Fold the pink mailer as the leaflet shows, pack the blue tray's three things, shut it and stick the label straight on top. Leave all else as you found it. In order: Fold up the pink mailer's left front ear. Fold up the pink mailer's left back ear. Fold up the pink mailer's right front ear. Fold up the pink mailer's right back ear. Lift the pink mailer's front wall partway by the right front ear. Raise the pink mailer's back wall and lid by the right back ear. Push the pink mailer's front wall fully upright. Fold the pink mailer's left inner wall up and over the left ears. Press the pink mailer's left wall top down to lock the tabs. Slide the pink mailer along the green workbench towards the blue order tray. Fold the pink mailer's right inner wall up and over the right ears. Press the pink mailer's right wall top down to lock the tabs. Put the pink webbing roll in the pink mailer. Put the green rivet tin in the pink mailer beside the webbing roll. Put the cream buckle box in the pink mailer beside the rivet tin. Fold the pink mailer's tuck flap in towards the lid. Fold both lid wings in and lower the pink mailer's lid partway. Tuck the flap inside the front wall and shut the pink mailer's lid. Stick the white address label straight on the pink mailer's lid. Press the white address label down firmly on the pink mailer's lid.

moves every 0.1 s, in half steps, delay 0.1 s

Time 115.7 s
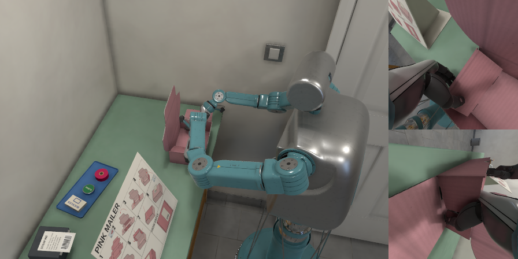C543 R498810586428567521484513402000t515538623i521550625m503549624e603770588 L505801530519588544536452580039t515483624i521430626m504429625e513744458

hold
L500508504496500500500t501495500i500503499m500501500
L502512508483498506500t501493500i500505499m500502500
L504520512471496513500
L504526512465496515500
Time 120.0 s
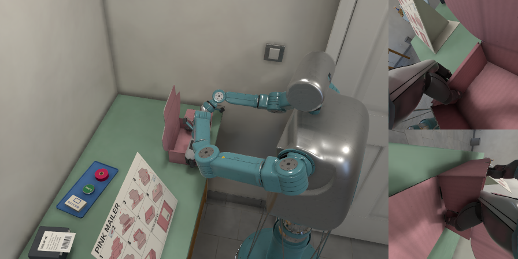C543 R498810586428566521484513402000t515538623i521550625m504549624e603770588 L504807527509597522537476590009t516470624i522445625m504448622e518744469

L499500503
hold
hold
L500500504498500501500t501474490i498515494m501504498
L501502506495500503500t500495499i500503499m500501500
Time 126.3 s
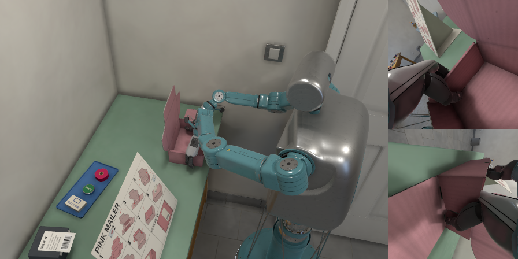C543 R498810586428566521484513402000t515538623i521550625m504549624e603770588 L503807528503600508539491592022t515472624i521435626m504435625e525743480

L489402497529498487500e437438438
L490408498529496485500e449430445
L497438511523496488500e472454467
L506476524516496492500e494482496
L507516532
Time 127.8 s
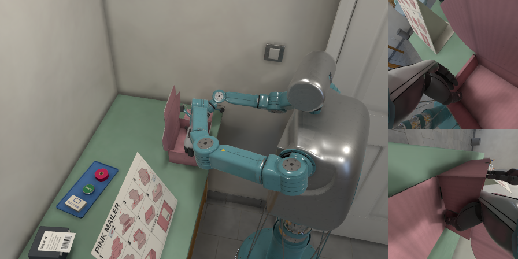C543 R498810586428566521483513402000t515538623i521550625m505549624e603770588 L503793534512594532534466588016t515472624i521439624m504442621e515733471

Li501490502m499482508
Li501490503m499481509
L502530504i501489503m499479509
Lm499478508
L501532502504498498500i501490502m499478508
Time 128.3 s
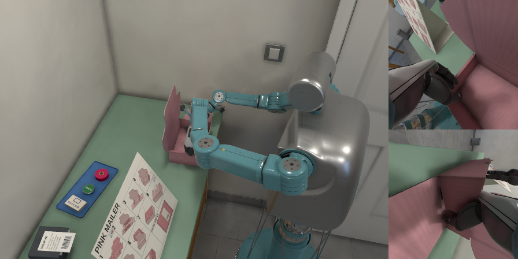C543 R498810586428566521483513402000t515538623i521550625m505549624e603770588 L503793535512594532534466588019t515472624i521436625m504440623e516733472

Lm499477507
Li500491501m499477507
Lm499476507
Lm499475507
Rt500532484i498480490m500495497 L501530502504500498500t500502500i500490501m500473507
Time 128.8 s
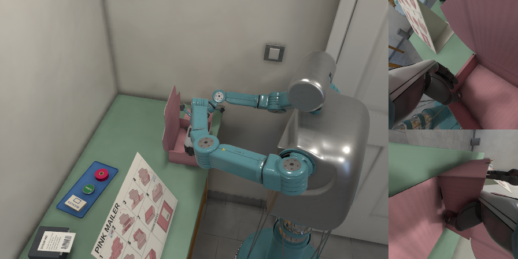C543 R498810586428566521483513402000t515538623i521550625m505549624e603770588 L503792535512594532533466588020t515472624i521434625m504438624e516733472

R501512502t499513495i499492497m500498499 L496502502502508499500t500508500i500483500m500465505
R501508502t500499500i500501500m500501500 L492470502502518499500t500511500i500479499m500460502
Ri500501500m500501500 L487468502500534504500i500483498m500462499
R501508502t500499500i500502500m500502500 L492486506496548506500i500499500m500474497
Rt500499499i500503500m500503500 L498500514493556508500i500508501m500510499e502482504
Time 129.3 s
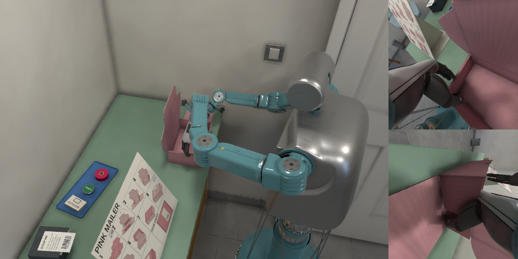C543 R498810586428566521484513402001t516535624i520551625m504550624e604770588 L502787536517595527554468578062t515482624i521413625m504397627e515729471

R501502502t499497499i500507500m500506500 L499502516493558508500m500523499
R502464499t499490500i501517500m500513501 L498500514493558508500i500506500m500523499
R504420498500500500500t499483501i501523499m500516501 L500502513493558508500
R506398499498508496500t500482501i500519500m500517501 L499506512494558510500m500505499
R510408497496516488500t500490500m500514500 L497510508495556512500
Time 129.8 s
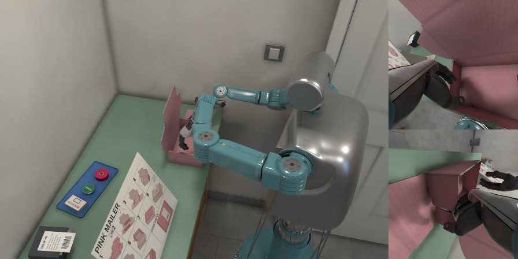C543 R499799586429567522483514402031t515522624i521571625m504566625e604768591 L502788539520597511587477545046t515483624i521423625m504422626e515726472

R508436494494530479500t501497500i500503501 L491516505498556514500m500501500e488492481
R508468494489542470500 L485522501501556515500e485494474
R510484493487548466500t500501500 L484526499501556515500e483500471
R511486495487548466500 L484526499502556517500e483502466
R510486497489550465500 L485530497502554517500
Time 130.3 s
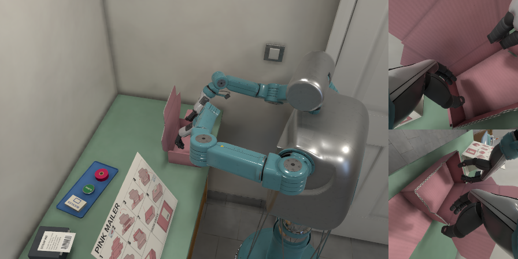C543 R503787585457583536455514412045t515517624i521577626m504577625e601762594 L499793539509600501599491494045t515483624i521423625m504423625e512725467

R510486497489550465500 L486538494501550515500
R510486497489548465500 L486556482500534509500
R508486498487548466500 L485566470500514504500
R509488500487550466500 L487548457e490518467
R509488500489550465500 L489520452e486500460
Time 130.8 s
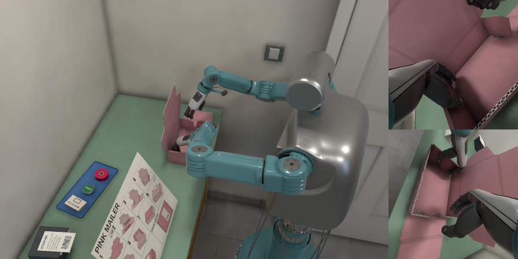C543 R507783585502593536426526438045t515517624i521577626m504577625e589756591 L495806534500600499593500464045t515483624i521423625m504423625e509730458

R509488500490548467500 L489504447e485494454
R510490502490548467500 L489502447e486494451
R509494504491550469500 L489502447e489494452
R508498507491552473500 L489502447e491494451
R505504511494556480500 L489502447e492494450
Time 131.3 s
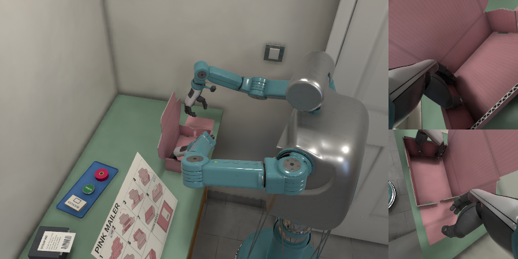C543 R512781585546588513415548476045t515517624i521577626m504577625e577746584 L492807519500600500593500464045t515483624i521423625m504423625e505729444

R505510513496558484500 L490502449e493494452
R503512514499558485500 L492502457
R503512514499558485500e491484500 L493502468
R505512515497558486500e495482503 L494500480
R506512517497558486500e494486501 L497500490500502500500
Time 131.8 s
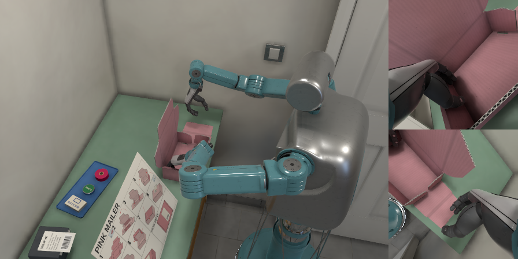C543 R513783587557580481423560520045t515517624i521577626m504577625e574742583 L490807509500600500594500465045t515483624i521423625m504423625e504728434

R506514517497558486500e496488500 L503500505500518500500
R506514517498558487500e501490506 L506502517500536500500
R509514522501558493500e512500514 L510500524500550500500
R511518526501560497500 L512500528500556500500
R513518529500560500500 L511498530500558500500
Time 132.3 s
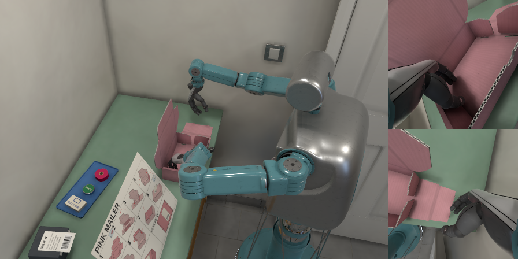C543 R515787591545575451450567555045t515517624i521577626m504577625e576742586 L492807513499600500576500435045t515483624i521423625m504423625e504725432

R513518529500560500500 L510500529499558498500e498476510
R512524528500560500500 L509506527501554497500e498476519
R513530525500556500500 L510516524502546499500e499484525
R508546516500538500500 L507528514500528500500
R504556507500516500500 L503536505500510500500
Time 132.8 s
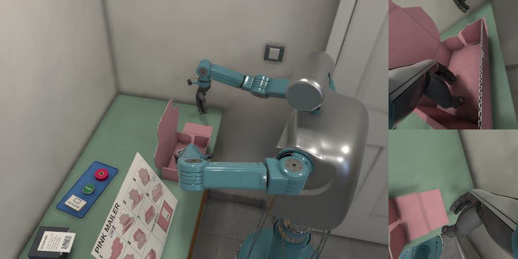C543 R517795598517574435482567572045t515517624i521577626m504577625e583750589 L494811520500600500542500409045t515483624i521423625m504423625e504722437

R500542500500504500500 L500528500
hold
Li500498500
hold
Lt501499501i500497501
Lt501498501i500496501m500498501
hold
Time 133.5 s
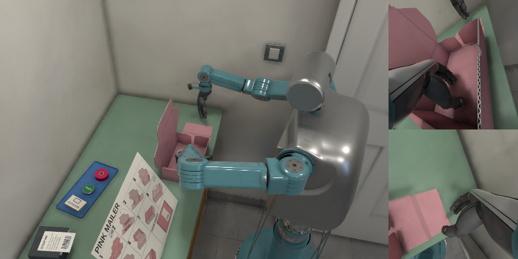C543 R517800598515574435483567573045t515517624i521577626m504577625e583751589 L494811520500600500541500409044t515484624i521425625m504424625e504722438

R496500502
Li500495501
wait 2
R512528489500506500500
R525552478500512500500 Li500494500m500498500
R518546478
R502522481
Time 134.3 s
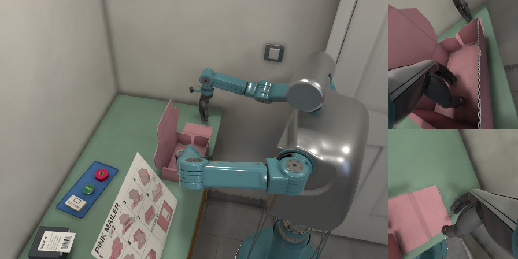C543 R520805595512575435486567573045t515517624i521577626m504577625e588757589 L494811520500600500541500409044t515483624i521425625m504423625e504722438

R493508481 Lt502499501
R492506479
R495506485
hold
hold
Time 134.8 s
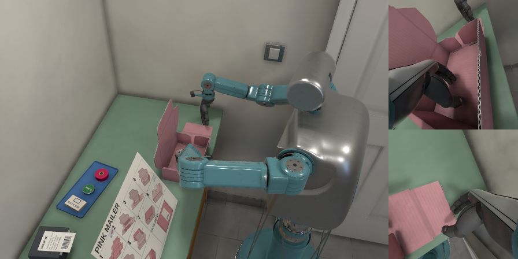C543 R520807592511575435487566574046t515517624i520579625m504577625e589759587 L494811520500600500541500409047t514484625i521422625m504422625e504722438

R497506490i501497500 Lt503498500
R496504493 Lm500500501
R496500493i502496500 Li501498501
R495494491i502495499
R495488491 Li501499501
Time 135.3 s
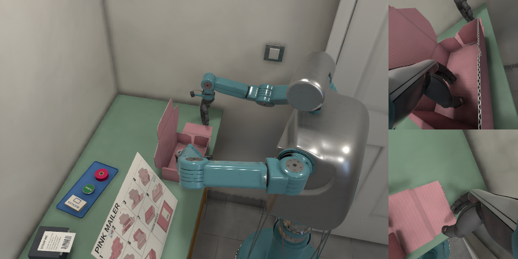C543 R520806592511575435487566574047t515517624i521581626m504577625e589759588 L494811520500600500541500409047t515484625i521422626m504423625e504722438

R494482492i501492499 Lt503497500
R494480492i501491500 Li500499500m499500500
R493480490i501490500
R494478488
R493476486i501490499
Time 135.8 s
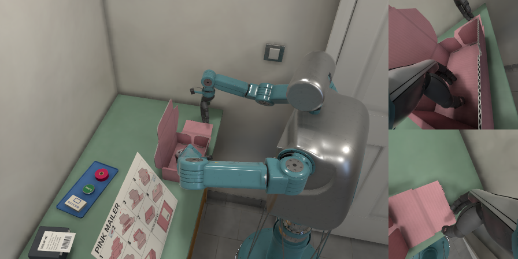C543 R520801591511575435488566574047t515517624i521580626m504577625e589758588 L494811520500600500541500409047t515484625i521422626m504423625e504722438

R492474479i501489499 Li500500499
R490474476 Lt504496500
R490476471
R489478470 Li500501501
R491482469i500495499e493492499 Li500501501
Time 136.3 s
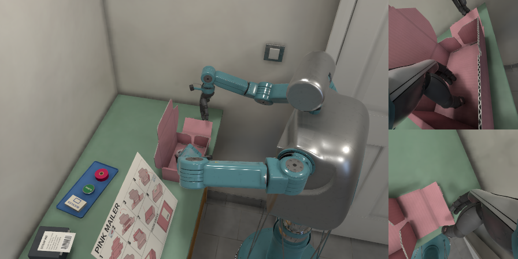C543 R519794588511575435487566574043t515517624i522573625m504577625e587757588 L494811520500600500541500409047t515484624i521422625m504423625e504722438

R493488477e498490505 Lt504495500m500501501
R501502506i499500500e505488515
R508520538i499501500e512490519
R514544554i499502501
R511564548i500502500 Li500501500
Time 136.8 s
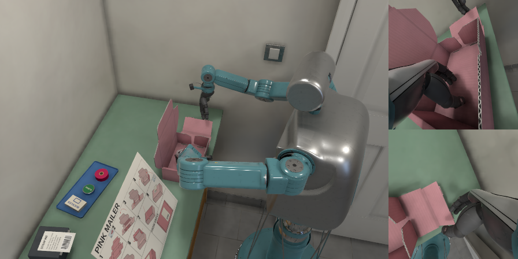C543 R520796591512575434487567573042t515517624i521572625m504577625e589755591 L494811520500600500541501409046t515484624i521423626m504423626e504722438

R504564525i500504500 Lm501501500
R496552497i500504500 Lt504494500
R489530470 Li499502500
R486512455
R489502465 Li499502499
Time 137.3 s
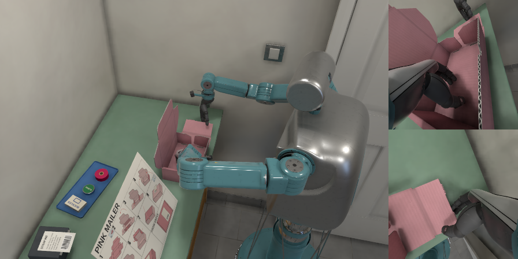C543 R520806590512574434487567573045t515517624i521576625m504577625e589758589 L494811520500600500541500409046t515484624i522422626m504423625e504722438

hold
hold
R498502501 Lt503494499i500499500m499500500
R498498501
R497480499 L502526495m499501500
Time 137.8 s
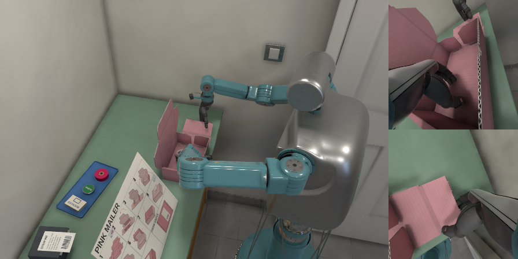C543 R519806587512575434487567573045t515517624i521577625m504577625e589759587 L494811520500600500541500409045t515484624i521424625m505423625e504722438

R496460497 Li501499501
R495442491
R492432479 Lt503494500
R487434466e486472507 Li500498501m500500501
R485440454e485466510
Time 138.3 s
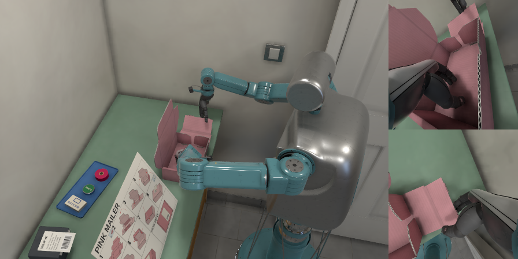C543 R518793583511575435487566574045t515517624i521578625m504577625e587756588 L494811520500600501541501409045t516484624i521424625m504424625e504722438

R483448439e481462507
R478452426i500498500e475460504 Lt503493501
R474458414e470458498
R472466406e465456489 Li500497500
R472476406i500498500e464456482
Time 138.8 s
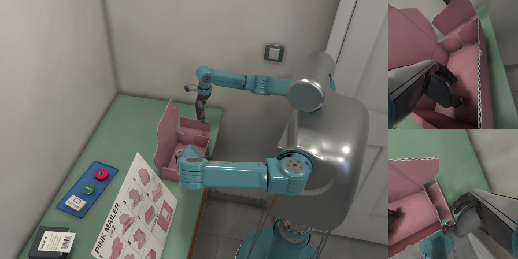C543 R513778561512575435487566574045t515517624i521577625m504577625e580744589 L494811520500600500541500409044t516483625i521424626m504423626e504722438

R472486409e464458478
R476500422e469472475 Lt502494499m500499500
R483508444e477488478
R497496504
R512482563498502501500
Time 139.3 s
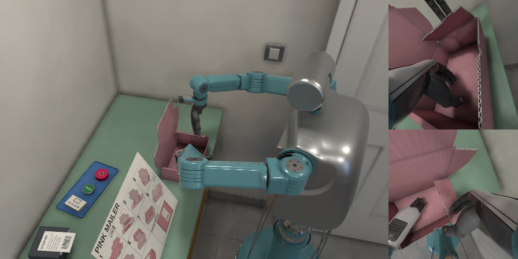C543 R509776546512575435487566574044t515517624i521576625m504577625e573737585 L494811520500600500541500409045t516483624i521422625m504423625e504722438

R522482596498506501500 Lm501500500
R525492602499508498500 Lt502495499i500500501
R524496600499508498500 Li500500501
R521500599500508500500i501501500
R521510599500508500500i500501500 Lt501495500i500499500
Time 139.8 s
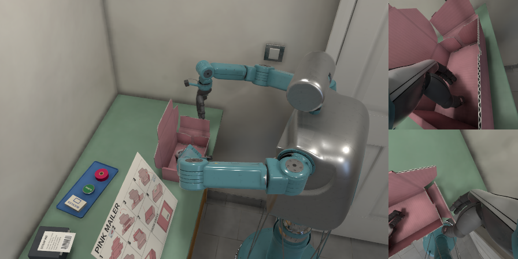C543 R514773569508574434491567574044t515517624i521576625m504577625e582736595 L494811520500600501541501409045t516483624i521423626m505423625e504722438

R522524596500508500500 Lm499500500
R520538588500508500500e535502525
R516552575500506500500
R506574542502506499500 Li501500500
R496592506
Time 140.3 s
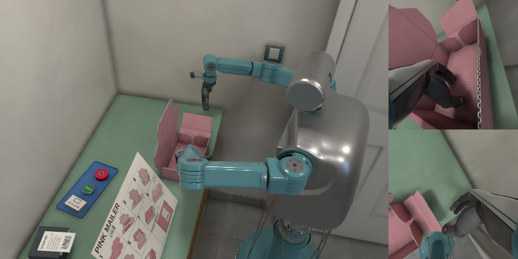C543 R520782591503574433496567574045t515517624i521576625m504577625e591736602 L494811520500600501541501409044t515483624i521423625m504423625e504722438

R488594472 Lt501496500
R484582452500502500500
R482544442
R482504438
R483480439 Lt501496501
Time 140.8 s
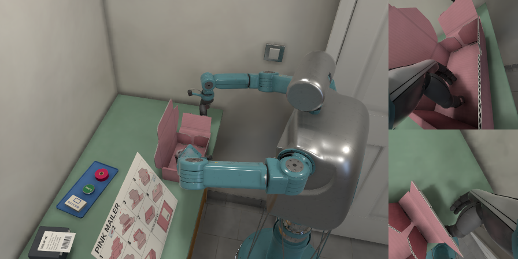C543 R516800580502574433498567574044t515517624i521576625m504577625e589746596 L494811520500600500541500409045t516483624i521423625m504423625e504722438

R483474439
R480478438e477492485 Li500501501m501500501
R480488438 Lt501497500i500501500
R484502450
R488514463t501498501 Lm500499500
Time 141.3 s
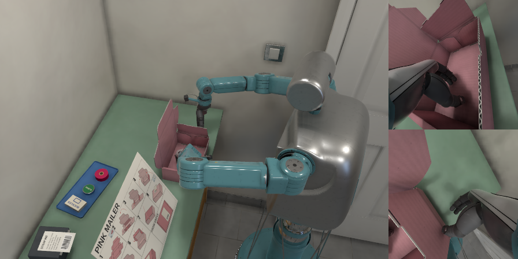C543 R512795564502575433497567575042t514519624i521576625m504577625e584746592 L494811520500600500541500409044t515483625i521423625m505424625e504722438

R492522475 Lt500497500
R494528480t503495501
R495532487
R497532490t503498500 Li499501500
R499526494
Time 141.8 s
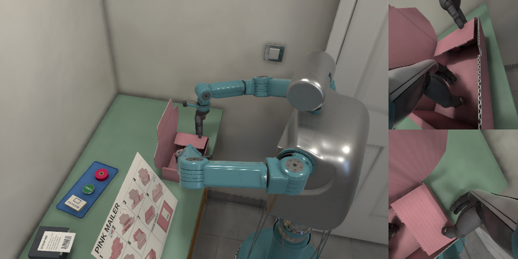C543 R511799560502574433497567574048t514514624i521576625m504577625e583748590 L494811520500600500541500409044t515483625i521423625m504423625e504722438

R499516498t502503500
hold
Rt501506500 Lt501498500
Rt500502500i500498500m500497500
R498508505t500501500i500495500m500495500
R496508506504500498500 Li501501501
R496504502513502500500i500495500m500495500 Lm499499501
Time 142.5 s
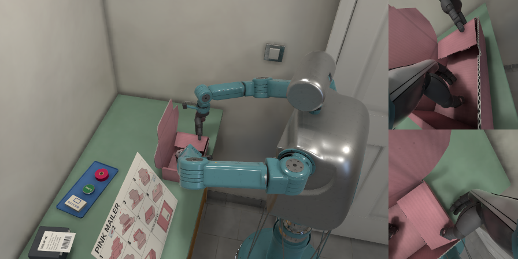C543 R511801560502574433497567574048t515510624i521572625m504572625e582749589 L494811520500600500541500409044t515483624i521423625m504423625e504722438

R496504493524504499500t500502500i500495500m500495500
R497506486531504500500t501506500i500498500m500499500 Lt501498500
R496510484533504499500t501509500i500498500 Lm500499500
R496512484533506499500t501510499i500497499m500499499
R496516484535504498500t501509499 Li500500499
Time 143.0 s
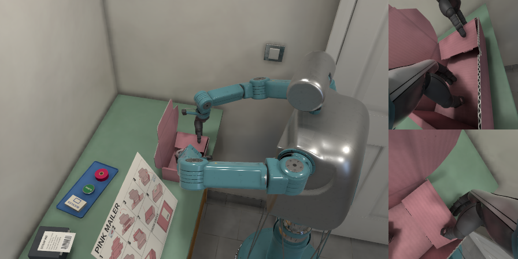C543 R511802557500587451500549587041t515513624i521568625m504570625e579748586 L494811520500600501541501409045t515483624i521424626m504423626e504722438

R498520487535502498500t500507500i500497500m500497500
R498524492535502498500i500497500e476496470
R499526494533500499500i500496499
R497526495532500497500t500506500i500493499m500497500 Li500499500
R497524495528500497500t500507499i500493499m500496499
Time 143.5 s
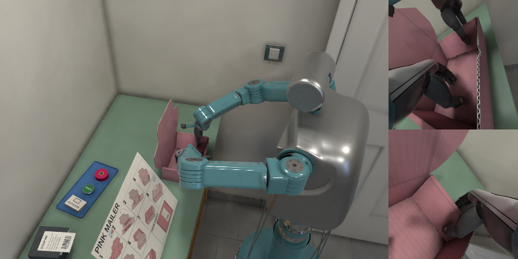C543 R510806556499599483502517599032t515519624i521566625m505566625e572747576 L494811520500600500541500409045t515483624i521424625m504422625e504722438

R497522495521500498500t500508499i500492499m500496499 Lm501500500
R498520496515498499500t501508499i500491498m500496499
R498518496511498499500t501508499i500489498m500496500 Lm501501500
Ri500489497 Lm500501501
R498514496t501509498i500491497m500497499 Li500500501
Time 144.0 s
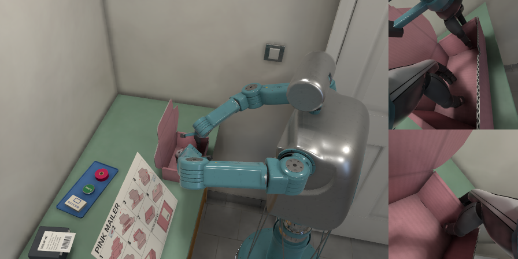C543 R510808556499600497502503600024t515524624i521564625m505562625e570748572 L494811520500600500541500409045t515483624i521423625m504422625e504722438

Rt501510498i500490497
Rt501508498i500491498 Li500499501
R498512496t501509498i499488497
R499506498t501512498i499485496m500496499
R500498500495500498500t501513497i499485495m500495498
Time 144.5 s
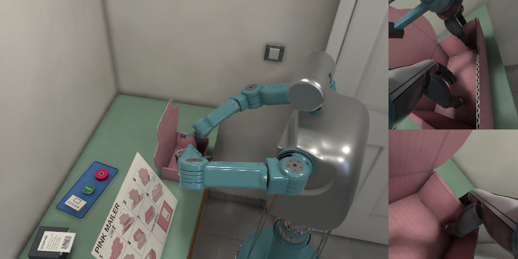C543 R510808556499600497502503600023t515525623i521564625m504562624e570748572 L494811520500600501541501409044t515483624i521424626m504423626e504722438

R499498503t501514497i500484495
R499500503496498500500t501517496i499482494m500492498
R500500504496498500500t501517496i499481494m500492498 Li501497500
R498500505493498499500t501519495
R499500507493500499500t501521494i500481493
